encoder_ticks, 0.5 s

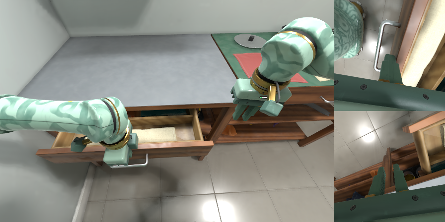R joints 106 59 -80 126 -128 119 -143, 465 -243 831, 0 0 -100, 18 98 0, 18. L joints 96 36 -90 134 111 -113 44, 400 112 740, 3 1 -100, 100 0 3, 0. Torso joints 136. Base. Head -3 52. Camera 242 -4 1157, 61 -3 -79, -5 -100 0
3257,2720,1137,3480,595,3403,417,18,3144,2453,1018,3567,3316,768,2552,0,136,0,0,2048,2013,2640

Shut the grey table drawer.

3258,2720,1137,3479,595,3404,416,18,3126,2451,1031,3545,3245,746,2538,0,135,0,0,2048,2014,2640
